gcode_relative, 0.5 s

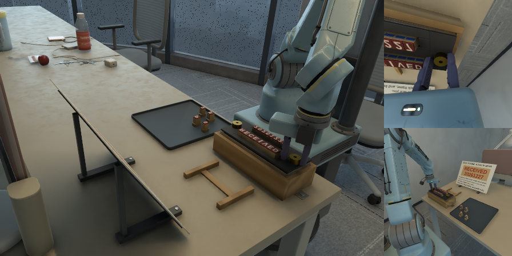R 394 310 832, -1 0 -100, -41 91 0, 30. Camera 930 608 1211, -54 -69 -49, -80 59 5

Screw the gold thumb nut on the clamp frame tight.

G91 G1 X-8.4 Y-12.4 Z0.9 A0.4 B-0.5 C61.0 S29.8
